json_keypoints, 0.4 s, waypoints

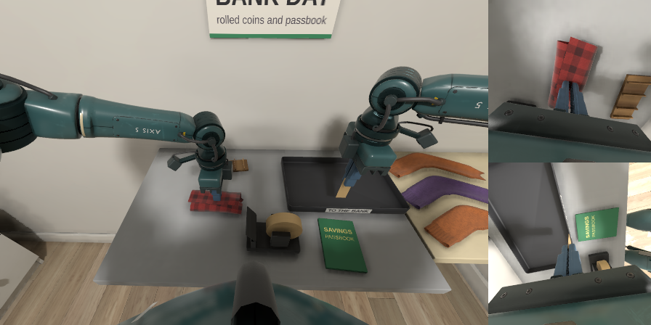R 432 -223 917, 0 -1 -100, -100 0 0, 1. L 454 89 819, -1 -1 -100, 100 -1 -1, 6. Base. Camera 111 3 1267, 73 3 -69, 4 -100 0
{"right": {"points": [432.3, -222.7, 1037.3, 442.7, -223.4, 917.2, 421.3, -223.3, 917.3]}, "left": {"points": [454.9, 89.9, 938.9, 466.7, 89.0, 818.8, 441.2, 89.3, 819.0]}, "base": [0.0, 0.0, 0.000]}

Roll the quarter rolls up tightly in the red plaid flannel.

{"right": {"points": [432.8, -222.7, 1036.9, 442.4, -223.3, 916.9, 422.4, -223.3, 916.9]}, "left": {"points": [502.5, 88.9, 935.9, 514.7, 87.5, 815.8, 486.9, 87.8, 816.1]}, "base": [0.0, -0.2, 0.000]}
